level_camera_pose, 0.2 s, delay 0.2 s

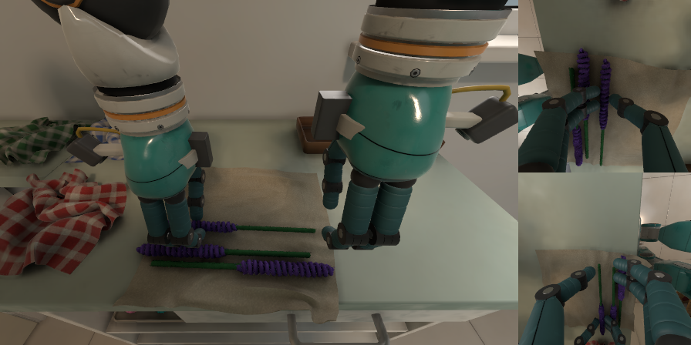R 86 179 130, 0 100 1, -1 1 -100, 25, tips 0 -22 145, 12 20 146, -12 20 146. L -89 222 149, 0 100 -1, 4 1 100, 12, tips 0 15 145, 12 -15 146, -12 -14 146. Base. Head 0 42. Camera 1049, 0 67 74, 100 0 0
R522545282500600501499501400025t500500500i500500500m500500500 L478556287500600499504501600012t500500500i500500500m500500500 B500500500 E500500

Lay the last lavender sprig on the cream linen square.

L478556288500600499504501600009t500498499i500501499m500501500
